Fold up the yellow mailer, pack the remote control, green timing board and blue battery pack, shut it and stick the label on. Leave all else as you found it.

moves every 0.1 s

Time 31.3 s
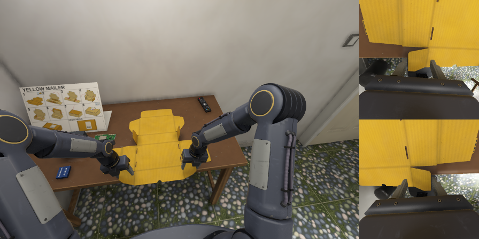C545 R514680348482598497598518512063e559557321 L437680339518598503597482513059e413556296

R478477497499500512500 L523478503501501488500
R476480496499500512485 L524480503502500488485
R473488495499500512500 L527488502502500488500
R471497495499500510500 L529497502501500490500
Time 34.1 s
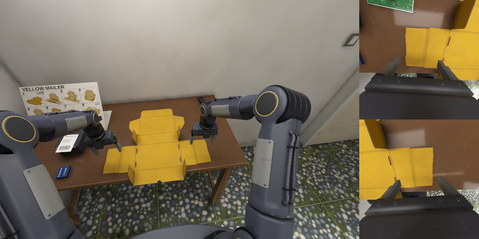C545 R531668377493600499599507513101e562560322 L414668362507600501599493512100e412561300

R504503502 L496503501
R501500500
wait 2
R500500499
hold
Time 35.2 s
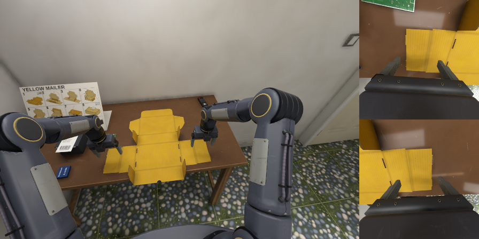C545 R532677378493600499599507513101e562565327 L413677364507600501599493512100e411566304

R500534499500501500500 L501534500
R499519498 L501520498
R497511498 L503511498
R494505499 L507504500
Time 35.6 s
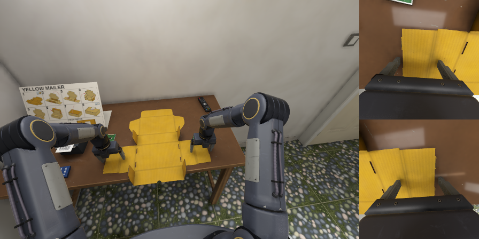C545 R532687378493600499599507512101e560571331 L414687363507600501599493513100e411572308

R491500499 L510500501
R491494499 L508494501
R495486499 L505486500
R491474497 L510474500
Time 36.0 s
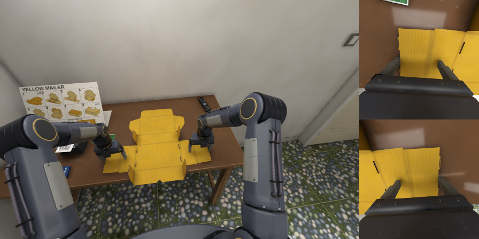C545 R530686378494600499599506512102e558570330 L416686364506600501599494513101e413571308

R484466497 L517466501
R475465496 L526465502
R473472495 L528472502
R491494498 L509494500
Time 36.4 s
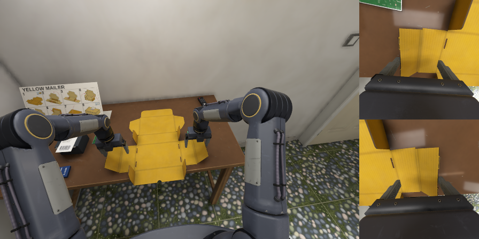C545 R523673377495600499599505512101e555563326 L422673365505600501599495513100e417563305

R514515501 L487515497
R526524502 L475524496
R523519501 L478519497
R517511500 L483511497
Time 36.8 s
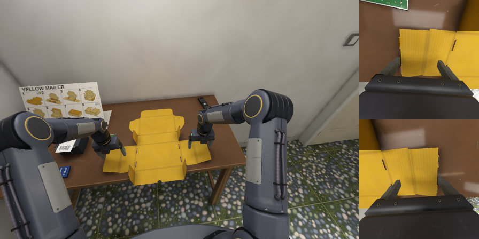C545 R530680378493600499599507512101e559566328 L416680364506600501599494512100e413567306

R511507500 L489507497
R505503500 L496503498
hold
R501500499
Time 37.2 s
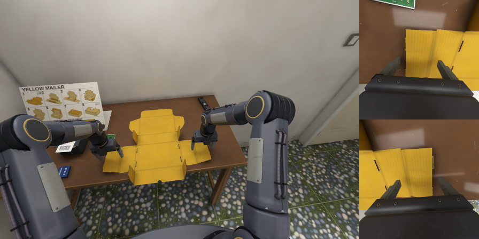C545 R533682378493600499599507512101e561568328 L413682363507600501599493512100e411569306

L500499499
hold
hold
R500506500500500505500 L501506499501500495500
R498511500499499510500 L504511500501500490500
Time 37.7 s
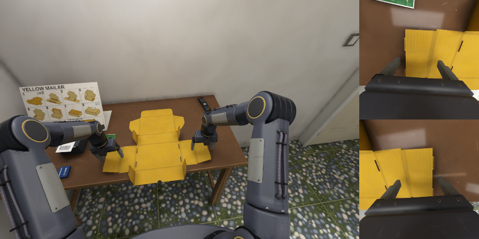C545 R533683378491600499599509512101e562568329 L413683363509600501599491512100e410570306

R493508499498500511500 L509508500501500489500
R487497499499500510490 L514497501502500490490
R485483497499500509500 L516484500502500491500
R486473497499500508475 L514473500501500492475
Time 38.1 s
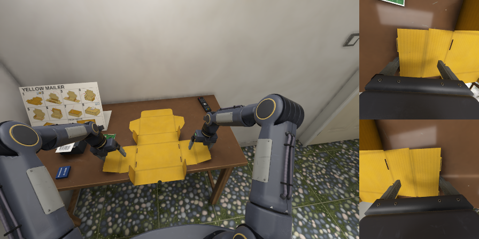C545 R529683378477597497597523512101e569571329 L417683364523597503597477512100e404572303

R485463497499500507500 L516463501501500493500
R481458497500500506461 L521458502500500494466
R476458496500500505500 L525458502500500496500
R471461495500500504476 L529461503500500496480
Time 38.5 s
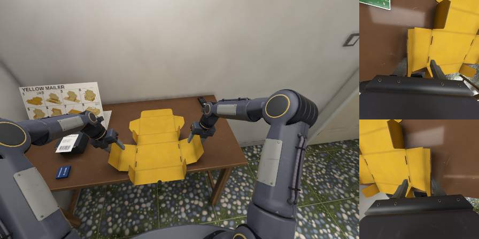C545 R520665377468595496594532512053e570564324 L426665365531595504594469512053e406565299

R465466494499500504500 L535467504501500496500
R461472494499500504494e490494499 L540473504501500495494
R457481494499500505500 L543481504501501495500
R456490494500500505500 L545489505500501495500
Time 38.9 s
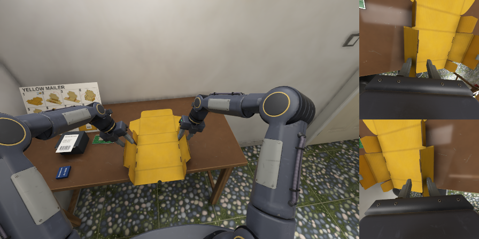C545 R504655375463593495592537511040e566561322 L442655367537593505592463511040e410560297

R457498493500500505500 L544497505500500496500
R463504494 L538504504501499497500
R468507495499500503500 L532507503501500497500
R475507496 L525507502
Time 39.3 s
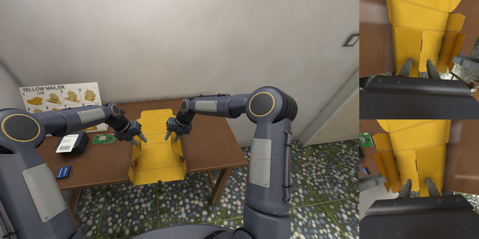C545 R489657373459591495590541511040e559563325 L457657369541591505590459511039e415560301

R498496499501500497500 L502496499500500503500
R521482502502500491510 L480482496499500509510e503489491
R527467502502500488500 L474467495499500513500
R519462501501500487500 L482462497498500513500
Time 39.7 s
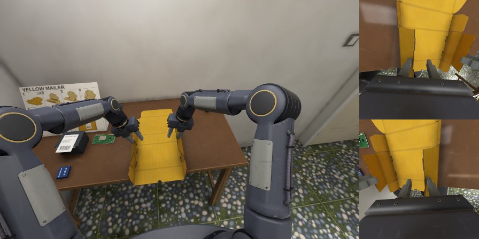C545 R495649374470595496595530512046e557558322 L451649368529596504595470512047e418557299

R510472500501500491500 L491473499499500509500
L496488499
L499499499
hold
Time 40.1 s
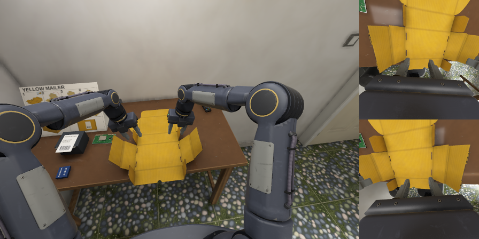C545 R497644374476597497596524512050e555555319 L449644368524597503596476512050e420553296

hold
hold
R489505498503483499540 L497503486503518502540
R478511497506465498540 L494508473506537503540
R472517496508456497540 L491510465508547504540
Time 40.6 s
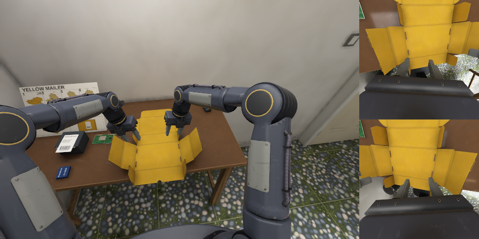C545 R493646374478597495591522534050e552557321 L448645363522597501597478488051e418552294

R474519496509455497540 L491511465508548504540
R477520496508456498540 L492511466508547505540
R477521497508456498540 L494514467508547505530
R479522498508457498533 L496519472507546505500
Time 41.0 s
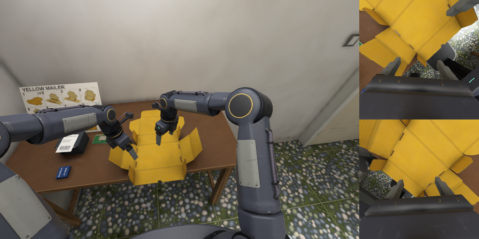C545 R483655373485599495554513583090e545565328 L445651350516599500569489428105e413550287

R479523498508457498500 L499524475507545504500
R479524497508456498500 L502531478506541504500
R479523497508460498500 L504532482505533503500
R476526497505473498500e479525510 L504523488503520502500
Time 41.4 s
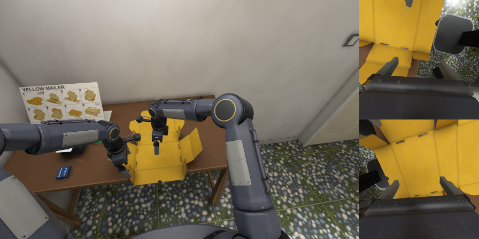C545 R474664372490600498497502600110e538573332 L445663341511599501519499402110e410553289

R475527498502489499500
R482520498 L500499499501501500500
R490511498 L500498499
R497504499
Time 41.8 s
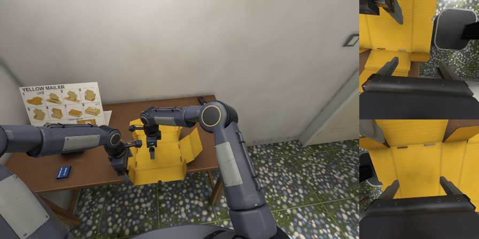C545 R466673371492600499487500599110e531580334 L445665340511599502512500401110e410553289

hold
hold
hold
hold
R500517499 L501516499
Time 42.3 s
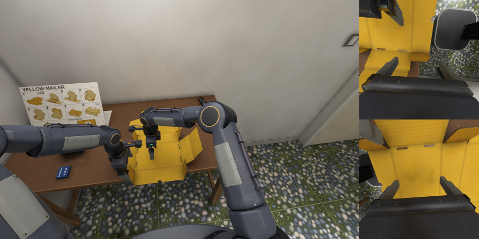C545 R466673371492600499487500599110e531581334 L445665340511599502512500401110e410553289

R500534500 L501532500
R500537500 L501536501
R501524500 L500526502
R501513499 L500516501
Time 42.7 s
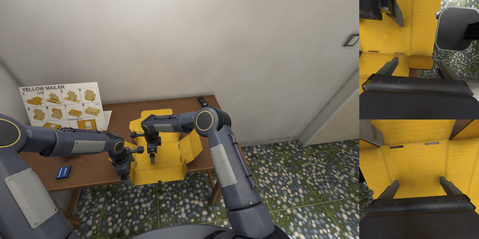C545 R465686371492600499487500599110e528588336 L445677340511599501512500401110e410559296

R501510498 L500510501
R501509499 L500505506
R501509499 L499500510
R501510499 L499496511
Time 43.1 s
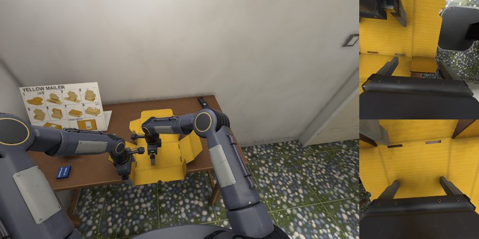C545 R465688372491600499487500599110e527589337 L445680343511599502512500401110e410562300

L499492510500499500500
L500488510
L499486513
L499486517
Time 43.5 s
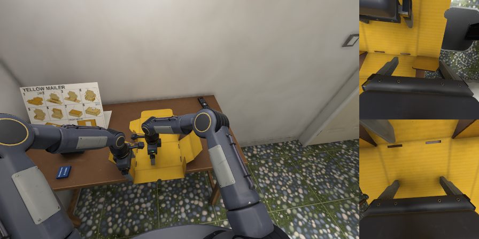C545 R465688373492600499488500599110e527589338 L444676347511599501513499401110e410562300

L498487520
L498488522
L497490525502500500474
L497493529
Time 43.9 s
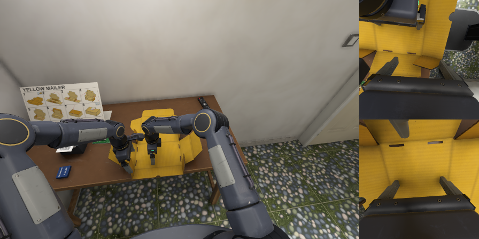C545 R465688373491600499488500599110e527590338 L443671354511599499513498401110e410563301

L497498530
L497504526
L497511519
L498513516
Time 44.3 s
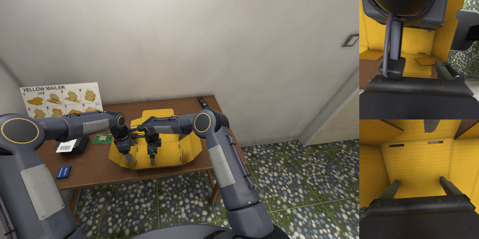C545 R465688373491600499488500599110e527590338 L442669363511599498513497401084e411567305

L498514515
L499514512503500501500
R502507497500499500460 L499514508
R502491497500499500460 L499512503
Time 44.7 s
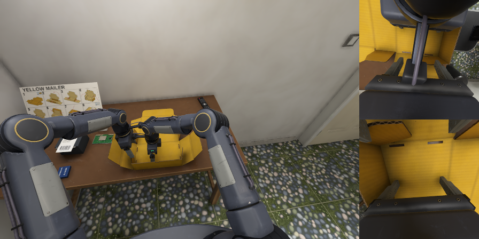C545 R465688373491600499488500599110e527589337 L442671370511599500513498401083e412570308

R502472496500499501460
R501455493500500509460
R501451489498500516460
R501457483497500519468
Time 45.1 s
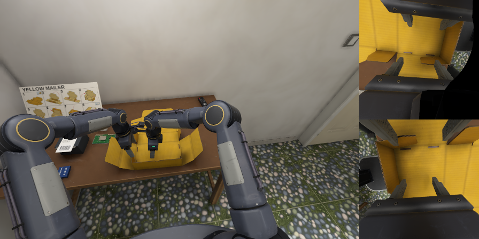C545 R466676370484599499488499599070e536580335 L442671370511599500513499401083e412570308

R497461477497500520500
R491473468498499519500
R487488462498499516500
R486504462498500510500
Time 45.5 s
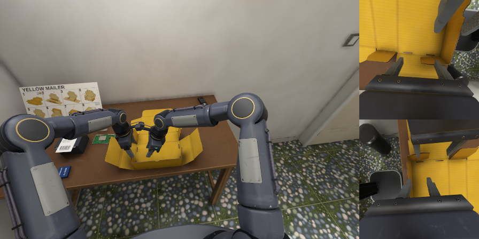C545 R462663358457590495487499599041e551573333 L441671370510599500513499401083e412570308

R489516468499500504484
R494528481
R497534493
R500526499
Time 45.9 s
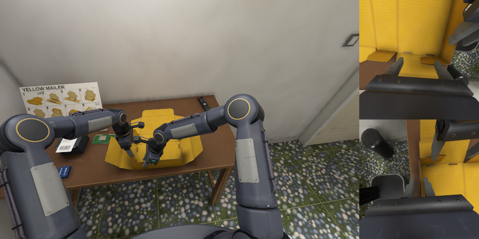C545 R459673350454588494487500599025e548576334 L442671370511599500513499401083e412570308

R501512500500500500476
R501503499
hold
hold
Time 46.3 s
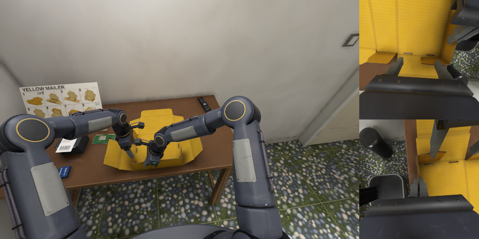C545 R459676350453588495488499599003e547577335 L442671369510599500513498401084e412570308

hold
hold
R500505498 L500491498502500500526
R501508498 L499477501
R501509498 L497476519502500502500
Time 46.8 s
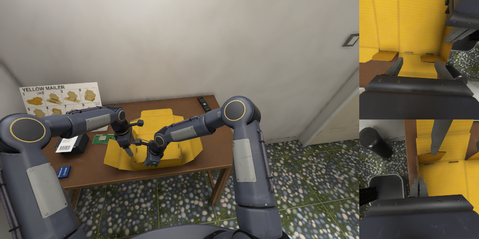C545 R459676351453588495488499599003e547577336 L441665370510599501513499401092e412568306

L494488538501500504500e512517518
L494499549500500505500e518530529
L493505548500499505500e521535530
L495518539500499505500
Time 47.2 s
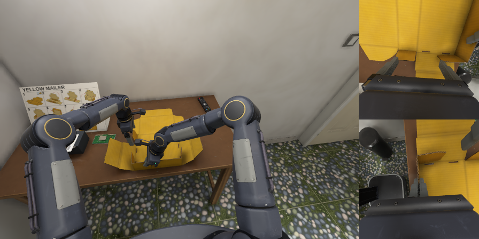C545 R459676351453588495488499599003e547577335 L438665389504600500514500401110e418578316

L496533528500499505500
L498536513500500504500
L499532502
L501518493
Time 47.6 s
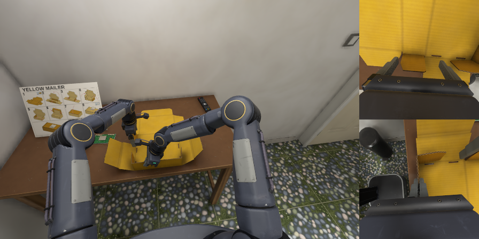C545 R459676350453588495488499599003e547577335 L438679393500600500514500401110e424590323

L501507488
L502497488
L502494486
L502491484
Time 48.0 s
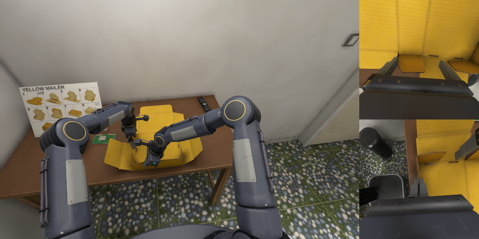C545 R459676350453588495488499599003e547577335 L438678391499600502514502401110e422586320

L503489482
L503489479
L504491477498500499500
L504492473
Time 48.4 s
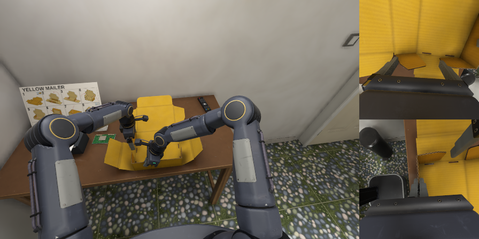C545 R459676350453588495487499599003e547577335 L439672385499600503514503401110e420578316

L504494471497500500474
L504497469
L504501469497500500468
L503505474497500499500
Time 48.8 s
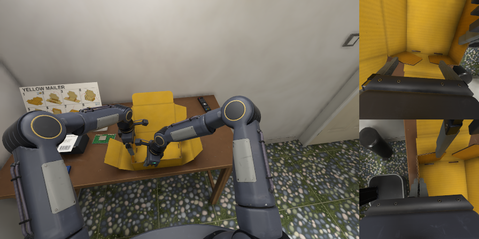C545 R459676351453588495487499599003e547577336 L441669376499600504514504401110e418570311

L502507480497500499462
L502508484
L502507485
L502508487
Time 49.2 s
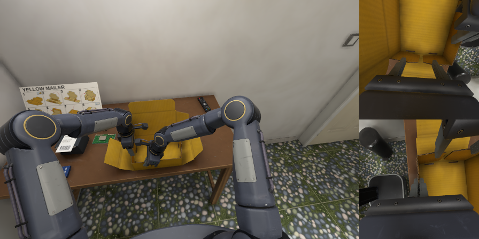C545 R459676350453588495487499599003e547577335 L441670370500600504514504401070e417568309

L502510486
L502511487
hold
hold
R501504499 L501510494
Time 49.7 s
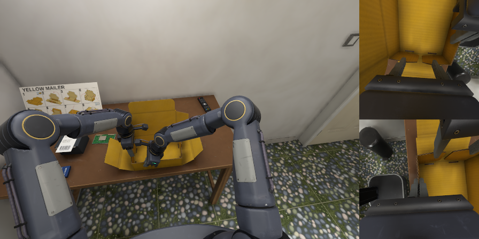C545 R459676350453588495487499599003e547577335 L441670370499600504514504401070e417567308

R501499499499500500519 L500510497
L500510498
R500498499
hold
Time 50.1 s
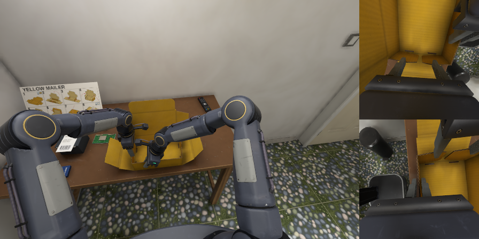C545 R460676350453588495487499599020e547577336 L441670370499600503514503401071e417567309

R500499500
hold
R502496500
R510475501e517489495 L500510498
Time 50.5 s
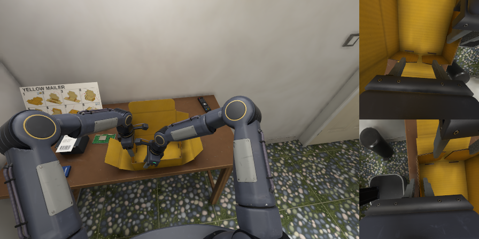C545 R460675350453588494487500599022e548577336 L441670370499600503514503401071e417567309

R520454503500502501500
R534451508499512508500
R544462509498523515540
R551473511497532519540
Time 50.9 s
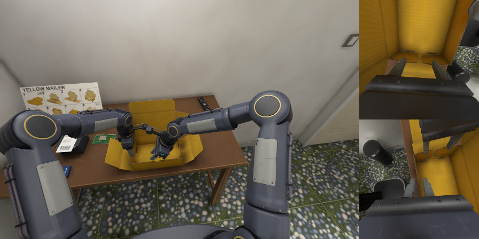C545 R472658353444583502503500600022e566567328 L441671370499600503514503401071e417568309

R551478513497536518540
R552485518495539516540
R551491522494538512540
R550496527494538509540
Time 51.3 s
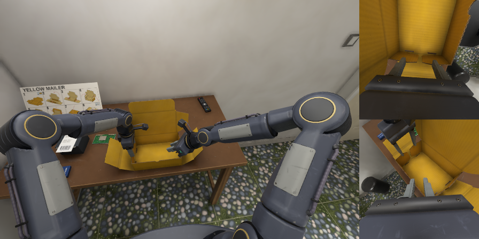C545 R493652360435570530552512584029e583559314 L441671370499600503514503401071e417568309

R549500529494538505540
R549502529495539501537
R549501527496538497500
R552499522498538494500e447470482
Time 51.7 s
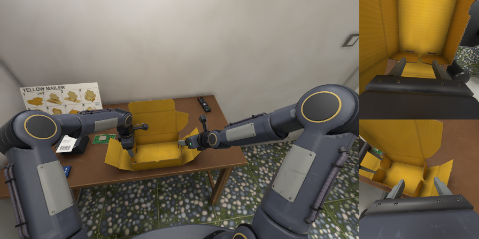C545 R514652372457571555588519544080e573548307 L441671370499600503514503401071e417568309

R556499516499535491500e449477483
R561500511501522487500
R560504509502508485500
R548520506502502489500
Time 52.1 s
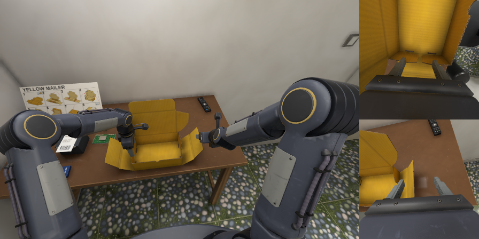C545 R535651377486574566599507513080e561541301 L441670370499600503514503401071e417568309

R528535503
R511532501
R504518501
R501506500
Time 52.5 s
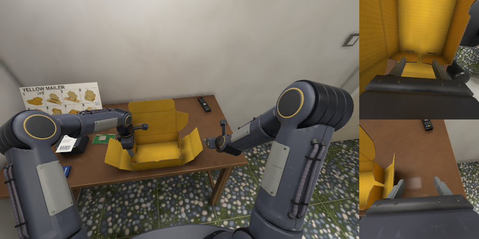C545 R545663378491574567599500513080e566548310 L441670370499600503514503401071e416567309

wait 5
R499500500
hold
R499500500
R499500500
hold
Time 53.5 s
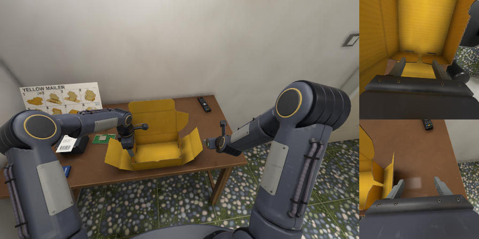C545 R545664378491574567599500513080e566549311 L441670370499600503514503401071e417568309

R497499500
R487495498
R475491496
R468489495
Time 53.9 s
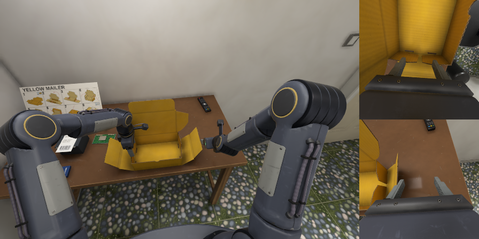C545 R541662378491574567599501512080e561547310 L441670370499600503514503401071e416568309

R465489494
R459489493
R452488493
R451491493
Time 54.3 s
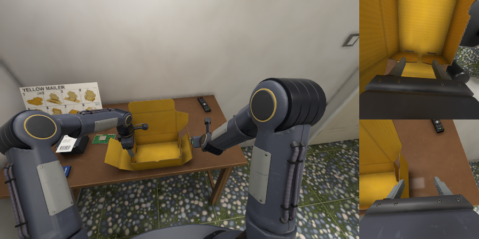C545 R525657376491574567599501512080e546543306 L441671370499600502514503401071e417568309

R453498493500499499500
R457508494
R459518495
R466526496
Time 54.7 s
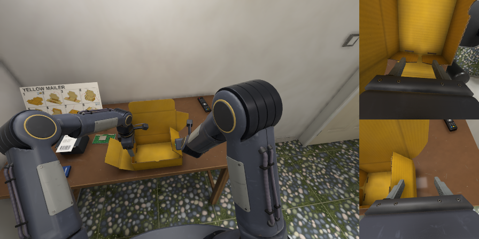C545 R507659373492574567599500512080e529545305 L441670370499600503514503401071e417568309

R472531496
R483533497
R493534498499499500460
R502529500500499500460
